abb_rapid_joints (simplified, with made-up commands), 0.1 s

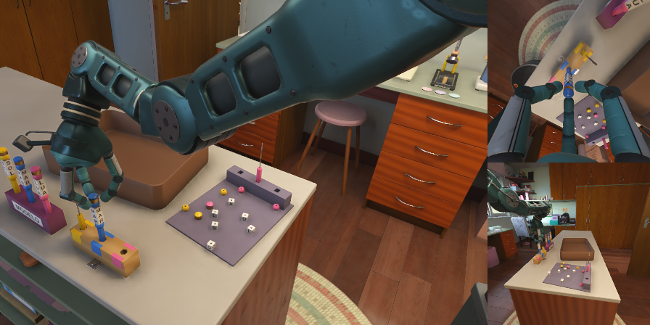R joints 29 45 49 38 -108 73, 550 -186 166, 0 -1 -100, -8 -100 1, 24, tips 0 -20 152, 17 10 152, -17 10 152. Torso joints 792. Base. Camera 158 244 614, 20 -80 -56, -96 -28 6
MoveAbsJ [28.7,45.1,49.0,37.8,-108.4,73.4], v10, fine, tool0;
g_MoveTo 23.6;
Set_thumb [0.0,-20.2,152.3];
Set_index [17.5,10.1,152.4];
Set_middle [-17.2,9.9,151.9];
Set_torso [792.3];
Set_base [0.0,0.0,0.0];

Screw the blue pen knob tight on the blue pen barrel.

MoveAbsJ [28.8,46.0,47.1,37.6,-109.4,70.8], v80, fine, tool0;
g_MoveTo 23.5;
Set_thumb [0.0,-19.8,152.5];
Set_index [17.0,9.7,152.4];
Set_middle [-17.2,10.3,151.9];
